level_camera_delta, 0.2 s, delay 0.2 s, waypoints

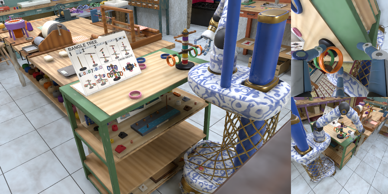R 346 626 1643, -51 80 -32, 80 31 -51, 87, tips 0 -47 146, 50 29 147, -41 28 147. Base. Camera 1560, -4 51 86, 100 7 0

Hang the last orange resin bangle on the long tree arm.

R500500500500500500504t500497500i502501500m498501500 B500500500
